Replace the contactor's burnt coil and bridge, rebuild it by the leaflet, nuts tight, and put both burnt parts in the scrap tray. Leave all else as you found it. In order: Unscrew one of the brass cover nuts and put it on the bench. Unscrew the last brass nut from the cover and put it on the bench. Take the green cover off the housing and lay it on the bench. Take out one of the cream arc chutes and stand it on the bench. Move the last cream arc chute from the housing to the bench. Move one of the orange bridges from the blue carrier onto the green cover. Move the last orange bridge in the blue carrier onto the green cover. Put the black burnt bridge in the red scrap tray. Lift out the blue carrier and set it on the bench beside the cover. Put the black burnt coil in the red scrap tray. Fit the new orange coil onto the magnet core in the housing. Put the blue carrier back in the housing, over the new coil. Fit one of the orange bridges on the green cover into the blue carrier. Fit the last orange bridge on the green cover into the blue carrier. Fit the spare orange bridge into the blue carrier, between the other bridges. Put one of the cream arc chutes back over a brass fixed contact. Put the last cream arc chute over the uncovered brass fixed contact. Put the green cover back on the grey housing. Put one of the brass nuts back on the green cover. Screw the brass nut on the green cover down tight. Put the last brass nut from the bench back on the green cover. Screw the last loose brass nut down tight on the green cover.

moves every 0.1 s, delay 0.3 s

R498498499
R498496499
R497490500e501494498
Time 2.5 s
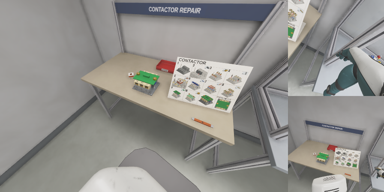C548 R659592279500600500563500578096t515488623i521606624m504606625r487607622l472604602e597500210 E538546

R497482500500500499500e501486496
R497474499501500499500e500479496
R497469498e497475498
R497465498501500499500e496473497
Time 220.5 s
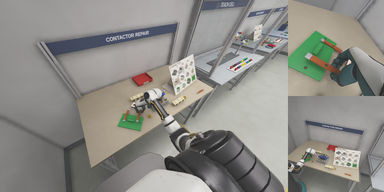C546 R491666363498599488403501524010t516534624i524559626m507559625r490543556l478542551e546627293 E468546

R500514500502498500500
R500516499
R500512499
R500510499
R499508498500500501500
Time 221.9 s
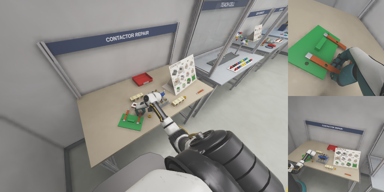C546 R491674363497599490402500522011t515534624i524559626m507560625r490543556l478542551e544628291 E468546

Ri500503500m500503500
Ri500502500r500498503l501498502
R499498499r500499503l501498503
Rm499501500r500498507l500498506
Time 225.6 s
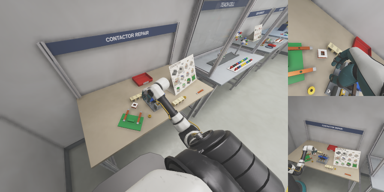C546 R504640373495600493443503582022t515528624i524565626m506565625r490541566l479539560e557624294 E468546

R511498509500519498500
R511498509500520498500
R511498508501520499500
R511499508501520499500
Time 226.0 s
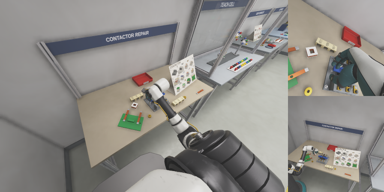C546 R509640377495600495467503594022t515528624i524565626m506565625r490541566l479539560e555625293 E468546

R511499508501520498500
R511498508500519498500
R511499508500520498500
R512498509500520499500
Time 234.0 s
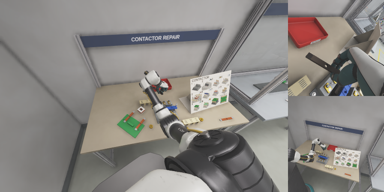C546 R533640395500600500584500555010t515533624i523558626m506558625r490543556l478541551e533619308 E469546

B494458550
B494461547
B494464543
B495469537
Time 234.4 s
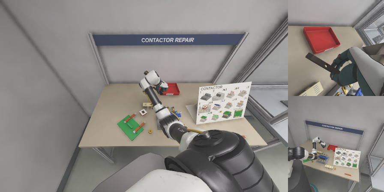C546 R533640395500600500584500555010t515533624i523558626m506558625r490543556l478541550e532619308 E468546

B496474531
B497480525
B498485518
B498490512
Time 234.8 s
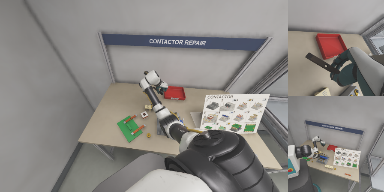C546 R532640395500600500584500555010t515533624i523558626m506558625r490543556l478541550e532619307 E468546

Ri498485494m500492497
hold
hold
hold
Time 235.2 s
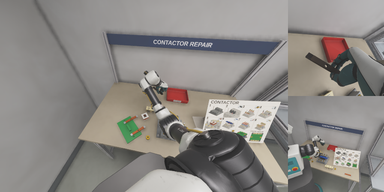C546 R532640394500600500584500555010t515533624i523558626m506558625r490543556l478541550e532619307 E468546

hold
hold
hold
hold
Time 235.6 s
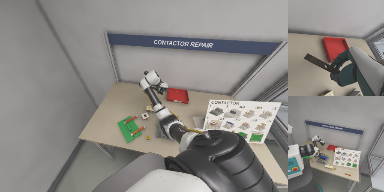C546 R533640395500600500584500555010t515533624i525558626m507559625r490543556l478541550e533619308 E469546

hold
R507499501500497499500
R516501504500495498500
R528504507500491497500t505522492m499491496
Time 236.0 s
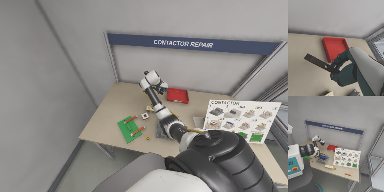C546 R533640395500600500584500555010t515533624i525558626m507559625r490543556l478541550e533619308 E468546

R535506509499488497500
R542507511499486496500
R545507513500485496500
R547508513500484496500
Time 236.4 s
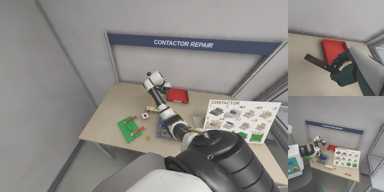C546 R541642397503600499578498562010t515533624i525558626m507559625r490543556l478541550e538619307 E469546

R547508513500484496500
R547508513499484495500
R546508513499485495500
R544507512500485496500
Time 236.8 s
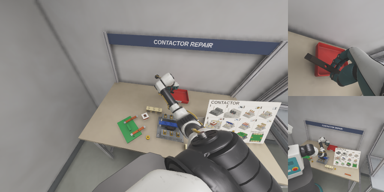C546 R559646403509600499563495577010t515533624i525558626m506559625r490543556l478541550e555616306 E468546

R539506510500487496500
R528506507500490497500i496485494
R518506504501494498500
R508503501501497499500
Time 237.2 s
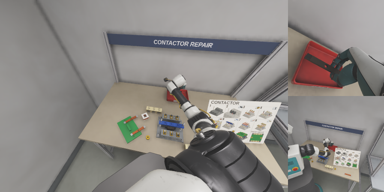C546 R578650408515599500545493589010t515533624i525558626m506559625r490543556l478541550e568611305 E468546

R502499500
hold
hold
hold
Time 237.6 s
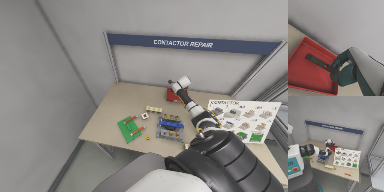C546 R585653410518598501538492592010t515533624i524558626m506558625r490543556l478541550e572608305 E468546

R496509501500500501500
R492520502499500501500
R491529502499500501500
R494529501
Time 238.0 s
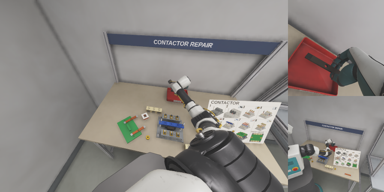C546 R585653410518598501538492592010t515533624i524558626m506558625r490543556l478541550e572608305 E468546

R498525499
R499519498
R500513498
R500510498
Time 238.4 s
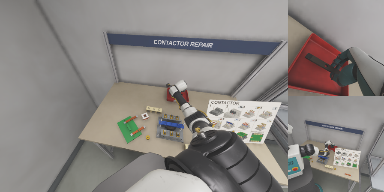C546 R582665411517599500538494592010t515533624i524558626m506558625r490543556l478541550e564611307 E468546

R499505499
hold
hold
hold
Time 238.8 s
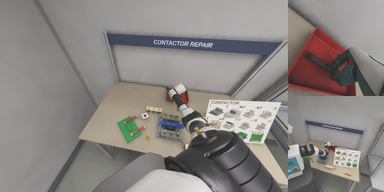C546 R582671411517599500538493592010t515533624i524558626m506558625r490543556l478541550e561612308 E468546

Rt504517494i497488495m500494497
Rt501506499i499496499m500498500
Rt500499500i500501500m500501500
Rt500497500i501503500m500503500
Rt500496500i500505500m500505500
Rm500504500
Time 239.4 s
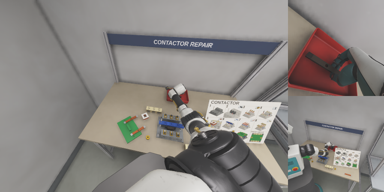C546 R582671411517599500538493592011t515532624i523558626m507559625r490543556l478541550e560612308 E468546

Rt500499500i500504500m500503500r500498503l501499503
Rr500497504l500499503
Rt500501500r500498506l501498506
Rl500499503
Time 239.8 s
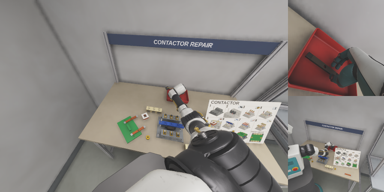C546 R582671411517599500538493592020t515528624i524563626m507563626r490543556l478541550e560612308 E468546

R500497498
R500491498r500500502l500500502
R500483499r500500502
R499472499r500500502
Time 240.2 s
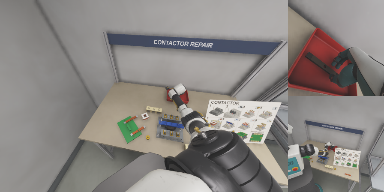C546 R582671411517599500538493592021t515528624i524565626m507565625r490540562l478539556e560612308 E468546

R499464499r500500502l501500502
R500459498
R500458498
R499458498
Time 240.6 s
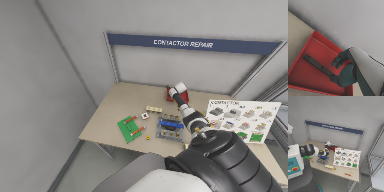C546 R582666411517599500538493592021t515529624i524565626m507565625r490540564l478539558e563612308 E468546

R499459499
R499466499
R499475499
R499486499
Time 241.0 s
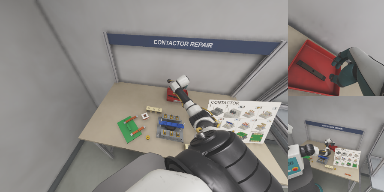C546 R582650411517599501538493592021t515529624i524565626m507565625r490540566l479539559e570608307 E468546

hold
hold
hold
hold
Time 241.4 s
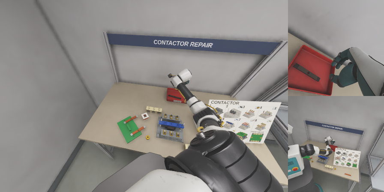C546 R582640411517599500538493592021t515529624i524565626m507565625r490540566l479539559e573604308 E468546

R491498497500498502500
R480498495499496504500
R469498493499493506500
R462498493499491507500
R460498493499491508500
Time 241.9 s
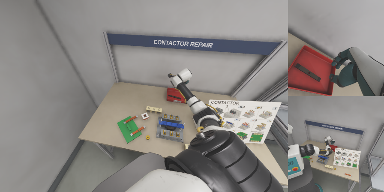C546 R580640411515599500536494593021t515529624i524565626m507565625r490540566l479539559e573604308 E468546

R462498493499492508500
R469498494499493506500
R478498495499495504500
R488498497500497503500
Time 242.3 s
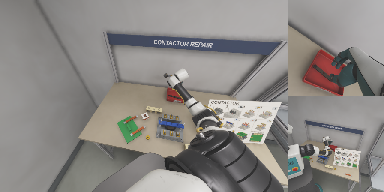C546 R565640409505600500526498597021t515529624i524565626m507565625r490540566l479539559e573606307 E468546

hold
hold
hold
B500502497
